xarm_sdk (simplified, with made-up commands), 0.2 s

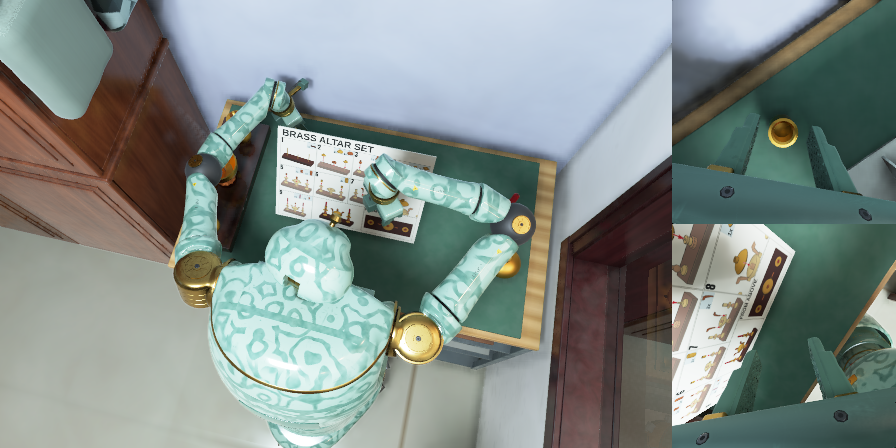R 400 -101 266, 0 -1 -100, -76 -65 0, 47. L 707 220 62, 21 -21 -96, -71 -71 0, 48. Base. Camera -72 -143 1444, 33 11 -94, 26 -96 -2
right.set_servo_cartesian([400.2, -101.0, 265.6, 179.9, -0.3, -49.6])
right.set_gripper_position(365)
left.set_servo_cartesian([706.8, 220.4, 62.2, 179.8, -17.2, -45.1])
left.set_gripper_position(368)
base.move(0.0, 0.0, 0.0)

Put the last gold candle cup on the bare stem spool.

right.set_servo_cartesian([399.9, -100.8, 265.8, 180.0, -0.3, -49.6])
left.set_servo_cartesian([706.4, 220.8, 44.4, 179.9, -17.3, -45.1])
base.move(0.0, -0.1, 0.0)
